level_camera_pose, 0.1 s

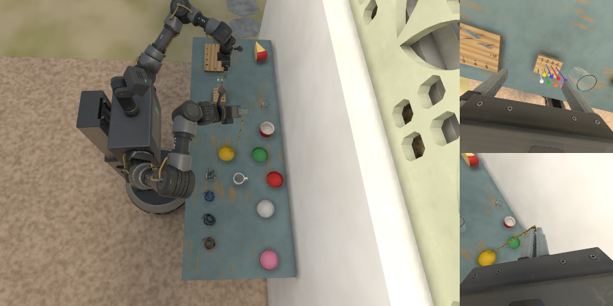R 122 923 568, 76 52 39, 64 -69 -32, 3. L 53 1202 1030, 0 100 0, 9 0 -100, 110. Base. Camera 2248, 7 92 38, 100 -7 0
R531731392576552539564431468003 L513800507500600500509500400110 B500500500

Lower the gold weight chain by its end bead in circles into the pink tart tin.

R531731392576552539564431468004
